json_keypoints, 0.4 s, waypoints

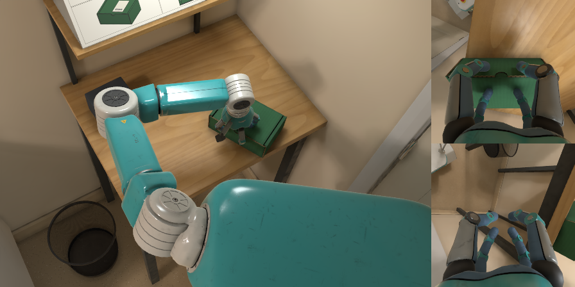R 306 -56 782, 35 65 -67, 85 9 52, 28, tips 0 -21 123, 21 0 123, 0 21 123, -21 0 123. L 457 156 933, 16 -8 -98, -32 94 -12, 61, tips 0 38 123, 37 0 123, 0 -37 123, -37 0 123. Base. Camera -240 206 2031, 50 0 -87, 11 -99 6
{"right": {"points": [264.1, -134.5, 863.1, 285.2, -58.3, 769.7, 326.2, -54.1, 794.9], "thumb": [0.0, -21.0, 122.9], "index": [20.8, 0.0, 123.3], "middle": [0.0, 20.8, 123.1], "ring": [-20.9, 0.0, 123.2]}, "left": {"points": [437.9, 164.9, 1051.5, 443.8, 193.7, 928.3, 469.7, 117.5, 938.4], "thumb": [0.0, 37.9, 123.2], "index": [37.4, 0.0, 123.0], "middle": [0.0, -36.7, 123.1], "ring": [-36.9, 0.0, 123.2]}, "base": [0.0, 0.0, 0.000]}

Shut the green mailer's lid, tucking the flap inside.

{"right": {"thumb": [0.0, -21.3, 123.0], "index": [21.2, 0.0, 123.4], "middle": [0.0, 20.5, 123.4], "ring": [-21.0, 0.0, 123.5]}, "left": {"points": [429.0, 175.7, 1081.1, 444.9, 198.3, 960.9, 461.9, 143.6, 966.6], "thumb": [0.0, 25.0, 123.2], "index": [24.9, 0.0, 123.0], "middle": [0.0, -24.5, 122.7], "ring": [-24.5, 0.0, 123.0]}, "base": [0.1, 0.0, 0.000]}
